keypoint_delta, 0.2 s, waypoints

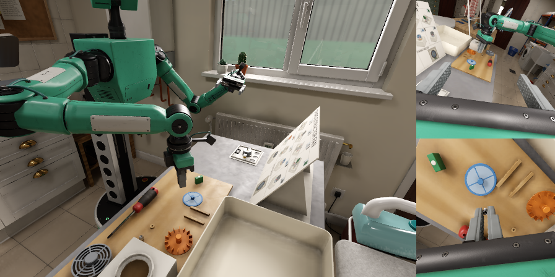R -71 422 502, 1 100 1, 39 0 -92, 8. L 107 256 1008, -33 7 -94, -93 -19 31, 110. Base. Camera 525, 1 47 88, 100 -3 0

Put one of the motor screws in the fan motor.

R532500541502501492498501508 L500500500500500501500500501 B500500500
